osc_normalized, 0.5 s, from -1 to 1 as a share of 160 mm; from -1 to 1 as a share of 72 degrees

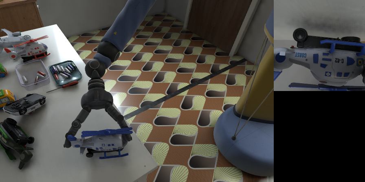R 683 -909 821, 87 34 -37, -38 93 -3, 152, tips 0 -99 173, 15 97 174, -15 93 177. Camera 981 -728 1378, -69 -14 -71, -22 98 2

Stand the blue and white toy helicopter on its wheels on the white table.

[-0.001, 0.003, -0.110, 0.000, 0.000, 0.000, -1.00, 0.000, 0.000, 0.000, 0.000, 0.000, 0.000, 0.000, 0.000, 0.000]
